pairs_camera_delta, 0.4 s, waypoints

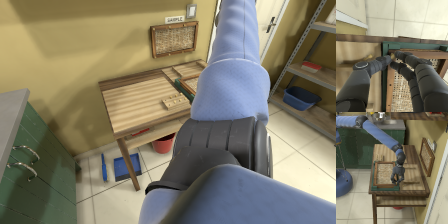R 410 -360 1142, 6 79 62, 44 53 -72, 0, tips 0 -12 176, 15 15 178, -15 5 176. Base. Head -63 42. Camera 583, 0 -74 -67

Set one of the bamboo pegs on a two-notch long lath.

position x=+0 y=+1 z=+1 grip=+4 thumb thumb_x=+0 thumb_y=-2 thumb_z=+0 index index_x=+0 index_y=+2 index_z=+0 middle middle_x=+0 middle_y=+3 middle_z=+0 | base forward=+0 left=+0 turn_left=+0.0
